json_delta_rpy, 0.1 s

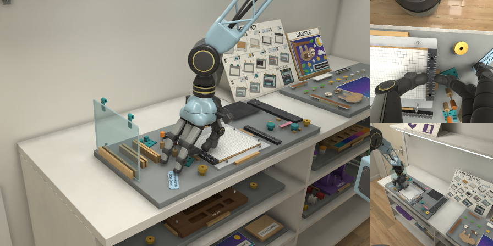R 587 364 889, 0 0 -100, -29 96 0, 12, tips 0 -19 158, 30 107 170, 0 16 160, -30 105 171. Base. Camera -283 802 1439, 83 -37 -43, -39 -92 3

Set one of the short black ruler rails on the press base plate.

{"arm": {"grip": 0.00, "thumb": {"thumb_x": 0.0, "thumb_y": -1.4, "thumb_z": 0.1}, "middle": {"middle_x": 0.0, "middle_y": 1.1, "middle_z": 0.4}}}
